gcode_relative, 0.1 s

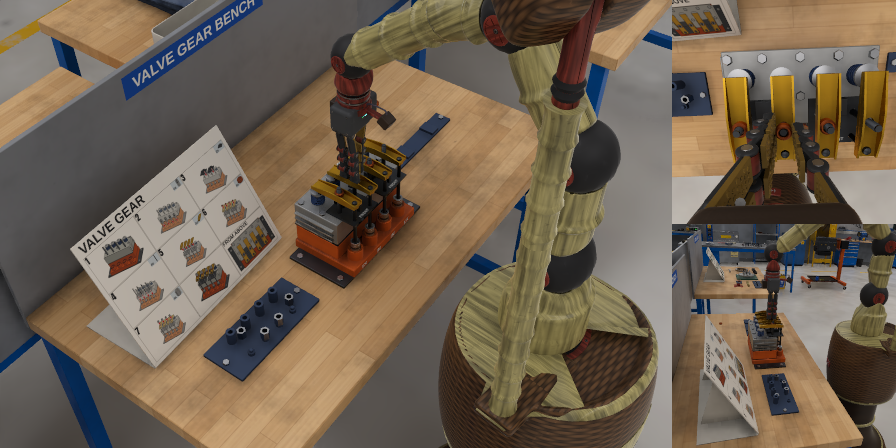R 517 -2 227, 0 0 -100, 16 -99 0, 18. Base. Camera -424 941 1451, 50 -47 -72, -70 -71 -2

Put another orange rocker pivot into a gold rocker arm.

G91 G1 X-0.6 Y0.7 Z-0.3 A0.0 B0.0 C0.0 S10.5
